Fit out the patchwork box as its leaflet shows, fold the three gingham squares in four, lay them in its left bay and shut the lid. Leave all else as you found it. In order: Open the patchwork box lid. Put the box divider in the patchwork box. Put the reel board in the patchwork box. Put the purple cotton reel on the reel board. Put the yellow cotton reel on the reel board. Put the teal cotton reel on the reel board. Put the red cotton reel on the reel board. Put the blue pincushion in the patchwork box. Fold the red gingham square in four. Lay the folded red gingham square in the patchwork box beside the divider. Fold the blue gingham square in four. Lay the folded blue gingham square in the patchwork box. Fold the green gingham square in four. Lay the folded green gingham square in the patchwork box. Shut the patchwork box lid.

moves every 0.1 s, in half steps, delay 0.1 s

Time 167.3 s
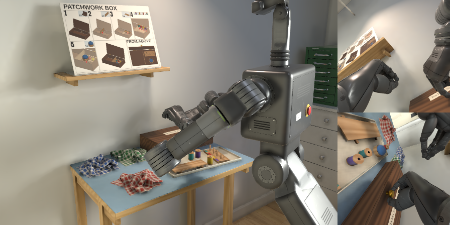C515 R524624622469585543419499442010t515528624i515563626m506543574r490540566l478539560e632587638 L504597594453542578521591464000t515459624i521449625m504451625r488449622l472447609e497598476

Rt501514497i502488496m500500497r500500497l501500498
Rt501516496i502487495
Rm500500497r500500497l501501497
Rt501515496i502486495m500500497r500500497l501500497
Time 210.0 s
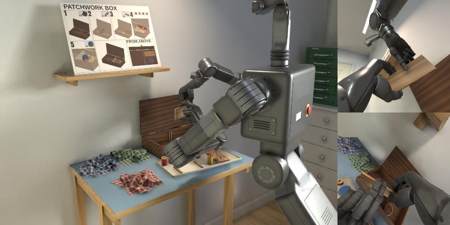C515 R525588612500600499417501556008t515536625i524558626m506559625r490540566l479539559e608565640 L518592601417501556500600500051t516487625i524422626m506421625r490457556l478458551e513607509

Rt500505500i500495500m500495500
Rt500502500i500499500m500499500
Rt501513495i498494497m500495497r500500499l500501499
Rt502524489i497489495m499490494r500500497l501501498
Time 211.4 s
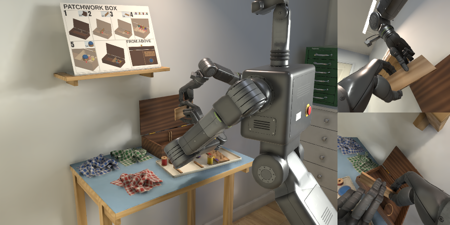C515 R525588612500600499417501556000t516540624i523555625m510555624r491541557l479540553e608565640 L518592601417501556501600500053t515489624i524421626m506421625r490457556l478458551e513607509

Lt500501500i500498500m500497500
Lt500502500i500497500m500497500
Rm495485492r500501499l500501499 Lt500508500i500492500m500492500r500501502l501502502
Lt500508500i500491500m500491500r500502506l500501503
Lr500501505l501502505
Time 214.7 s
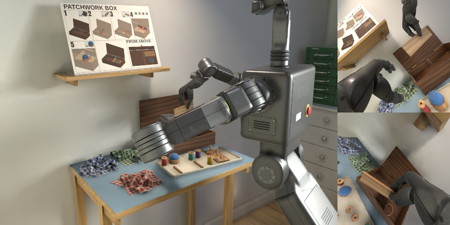C515 R525588612500600499417501556000t515540624i523555626m508555625r490543556l478542551e608565640 L498604563469575558531566431073t515498625i524410626m506409625r490460566l479461560e492573446

L467504488477516489500
L470502491477516489500
L470502494477518489500
L473502497478516491500
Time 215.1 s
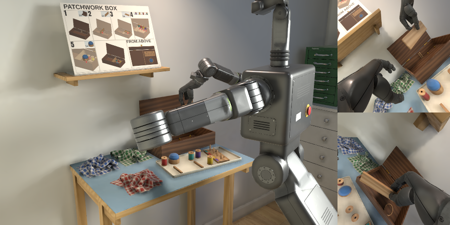C515 R525588612500600499417501556000t515540624i523555626m508555625r490543556l478542551e608565640 L491606560482586547526551418073t515498625i524410626m506409625r490460566l479461560e491562442

L477500498480514492500
L484500499484512493500
L487498499487508493500
L490498499490506496500
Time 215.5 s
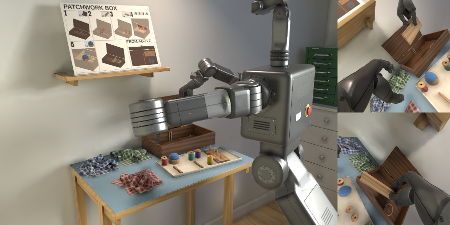C515 R525588612500600499417501556000t515540624i523555626m508555625r490543556l478542551e608565640 L486607559491592537520538410073t515498625i524410626m506409625r490460566l479461560e490554443

L496498499494504497500
L500498500e497484506
Le499490501
L503498500499500501500
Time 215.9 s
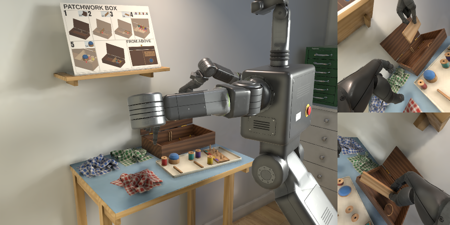C515 R525588612500600499417501556000t515540624i523555626m508555625r490543556l478542551e608565640 L485607559494594534518535408073t515498625i524410626m506409625r490460566l479461560e489550445

hold
L503498500
Rt505529486i498485494m497485492
R501498501499498501500
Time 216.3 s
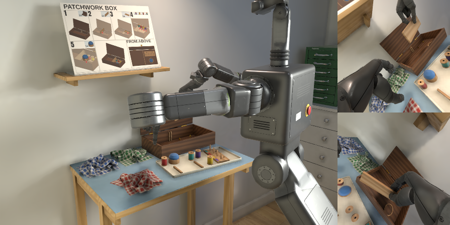C515 R525588612500600499417501556000t515540624i523555626m507555625r490543556l478542551e608565640 L485607559493594533518534408073t515498625i524410626m506409625r490460566l479461560e489549445

R502498504499494501500m499487493
R500498506500490500500i497485494m504494498
R500498508500484500500
R499500510500480500500t501529486i496486494m502491496
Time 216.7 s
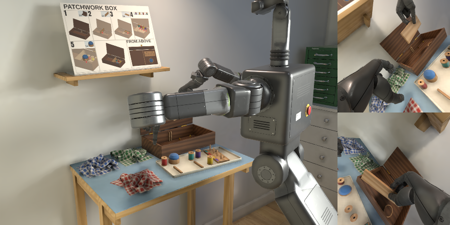C515 R524588613500600499414501552000t517540624i526556626m504555625r490543556l478542551e609565641 L485607559493594533518534408073t515498625i524410626m506409625r490460566l479461560e489549445

R496502513500478500500m500486492
R495504514501474501500
R496506516501472501500
R495506517500472500500
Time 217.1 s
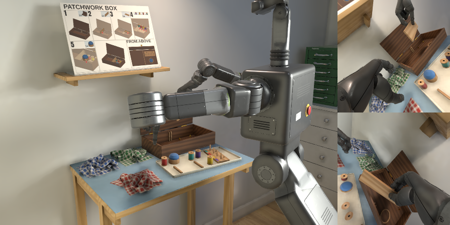C515 R523589616500600499407500536000t517541624i525556626m504556625r490543556l478542551e612566642 L485607559493594533518534408073t515498625i524410626m506409625r490460566l479461560e489549445

R495506517500474500500t501527487i496484493
R495508517500474503500
R495510517500472503500
R494512519500472500500
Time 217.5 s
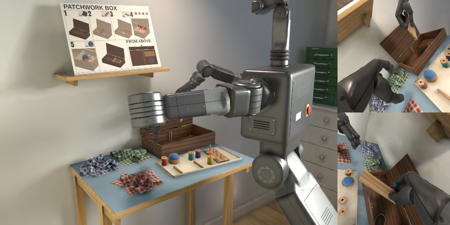C515 R521592620500600500401500517000t517541624i526556626m504556625r490543556l478542551e615567642 L485607559493594533518534408073t515498625i524410626m506409625r490460566l479461560e489549445

R494512521500472500500i495486494
R494512519500472500500
R495512520501474501500
R494514519501474501500t500527487i496484493
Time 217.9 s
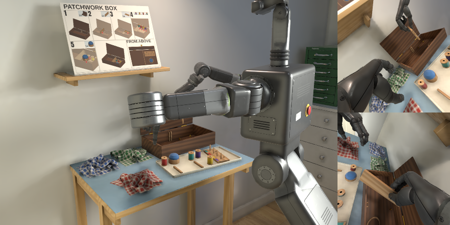C515 R519595624501600500400501496000t517541624i524556626m504555625r490543556l478542551e616568642 L485607559493594533518534408073t515498625i524410626m506409625r490460566l479461560e489549445

R492518520500472500500
R492522520500472500500
R492526523501472501500i497483492
R492530523501472501500
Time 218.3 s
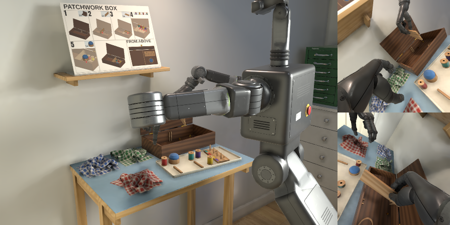C515 R517599628500600500403500476000t516541624i523556626m504555625r490543556l478542551e615570642 L485607559493594533518534408073t515498625i524410626m506409625r490460566l479461560e489549445

R491534524500472500500
R491538524500472500500t500527487i496485494
R492540523500474500500
R492538523501476501500
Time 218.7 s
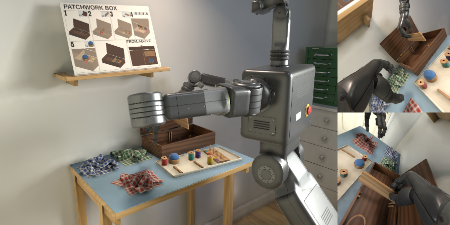C515 R515606633500600500409500459000t516540624i525555625m504556625r490543556l478542551e611573640 L485607559493594533518534408073t515498625i524410626m506409625r490460566l479461560e489549445

R492532520501480501500
R493526516500482500500
R498518511500488500500
R499510507500492500500
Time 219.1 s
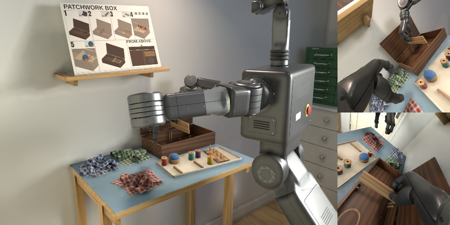C515 R513614637500600500417500444000t516541624i525556626m504556625r490543556l478542551e606575637 L485607559493594533518534408073t515498625i524410626m506409625r490460566l479461560e489549445

R502506504
R501500501501498501500
hold
hold
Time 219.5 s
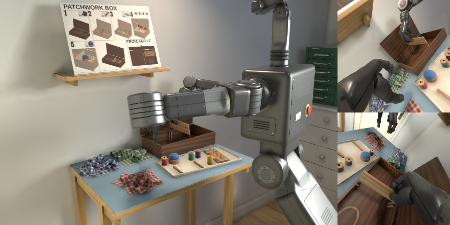C515 R513616638500600501419500442000t516541624i525556626m504556625r490543556l478542551e605575636 L485607559493594533518534408073t515498625i524410626m506409625r490460566l479461560e489549445

hold
Rt499527487i495484493
hold
R504498501
Ri497482492
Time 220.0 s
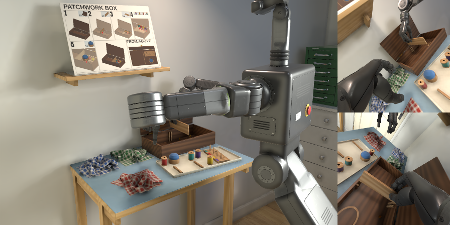C515 R513616638500600501419500442000t514541624i522556626m504556625r490543556l478542551e605575637 L485607559493594533518534408073t515498625i524410626m506409625r490460566l479461560e489549445

hold
hold
R503500500499500501500t502526488i500480491
R503502500496500502500
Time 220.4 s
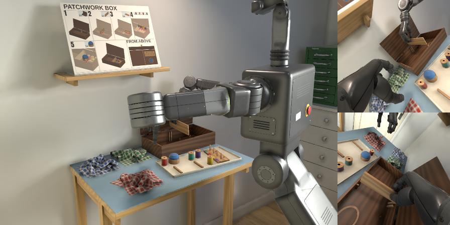C515 R513616639500600501419500442000t513541624i519556626m504556625r490543556l478542551e605575637 L485607559493594533518534408073t515498625i524410626m506409625r490460566l479461560e489549445

R504504501493498504500
R504506501493498507500
R503508503493498507500
R503508503495498506500e504504501
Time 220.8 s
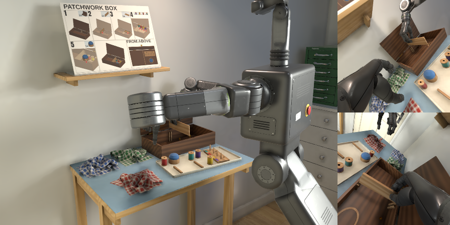C515 R513617639496600496419495441000t513540624i520555625m504555625r490543556l478542551e606577636 L485607559493594533518534408073t515498625i524410626m506409625r490460566l479461560e489549445

R503508500493498504500
R504508501492498506500
R503506500
R503504500496498504500
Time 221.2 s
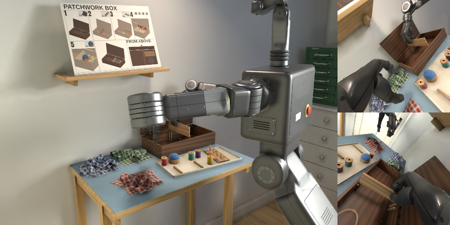C515 R513620639492599491420489440000t513540624i520555625m504555625r490543556l478542551e607578636 L485607559493594533518534408073t515498625i524410626m506409625r490460566l479461560e489549445

hold
hold
hold
R503498500500504500500
R504498498499506499500
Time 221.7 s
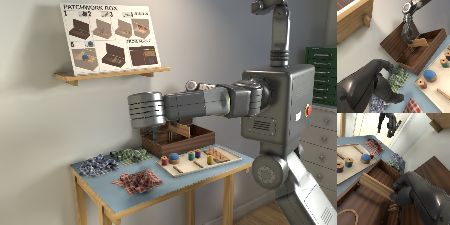C515 R513620639491599490421487440000t513540624i520555625m504555625r490543556l478542551e607579636 L485607559493594533518534408073t515498625i524410626m506409625r490460566l479461560e489549445

R504498498499506499500
R503498497499506499500
R503498497499506499500
R503500500499506499500
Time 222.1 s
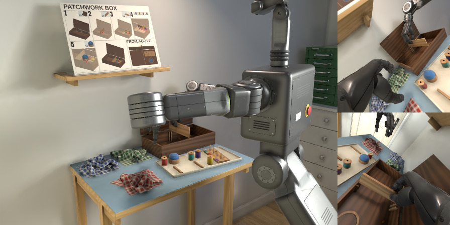C515 R513620639491599489419487443000t513540624i520555625m504555625r490543556l478542551e608580636 L485607559493594533518534408073t515498625i524410626m506409625r490460566l479461560e489549445

R503500500
R501502499
R501502499
R501504499
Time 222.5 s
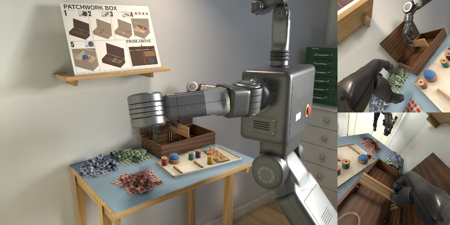C515 R513621638492599489417487446000t513540624i520555625m504555625r490543556l478542551e609580636 L485607559493594533518534408073t515498625i524410626m506409625r490460566l479461560e489549445

R503506500
R503506500
R503504500
R501502499
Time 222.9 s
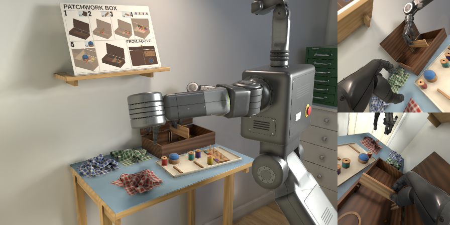C515 R513622638492599489417487446000t513540624i520555625m504555625r490543556l478542551e609581636 L485607559493594533518534408073t515498625i524410626m506409625r490460566l479461560e489549445

Ri500482491
R503500500
hold
Ri503480490
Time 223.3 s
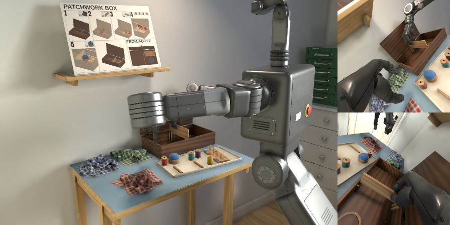C515 R513623638492599489417487446000t511540624i516555625m504555625r490543556l478542551e609581636 L485607559493594533518534408073t515498625i524410626m506409625r490460566l479461560e489549445

hold
R501496499503498497500i501481491
R500494497505496494500t504528487i499486494
R500492497507494493500i498490496
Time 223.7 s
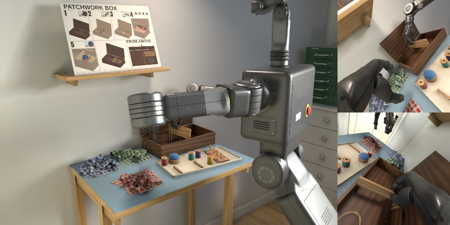C515 R514623639493599490417488445000t511539624i523552624m505555625r490543556l478542551e608581636 L485607559493594533518534408073t515498625i524410626m506409625r490460566l479461560e489549445

R500494497505496494500t506530486i498493497m500486492
R501498499504498496500i499490495
R501500499
R501504501t507529487i497491496m504488494
